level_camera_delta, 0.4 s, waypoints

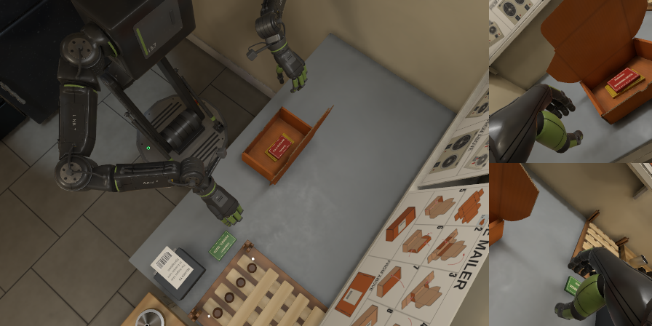R -25 1058 209, 0 100 0, 78 0 -62, 66, tips 15 6 124, 21 87 126, 4 87 125, -12 88 122, -27 90 109. L 181 1022 635, 9 99 -7, -74 11 66, 36, tips 15 -21 124, 21 -73 126, 4 -73 125, -12 -73 122, -28 -75 110. Base. Camera 1982, 3 95 32, 100 -3 0

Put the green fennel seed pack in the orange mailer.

R483526388500500500501t500499500i500500500m500500500r500500500l500499500 L500500500500500500501t500501500i500500500l500500500 B500500500
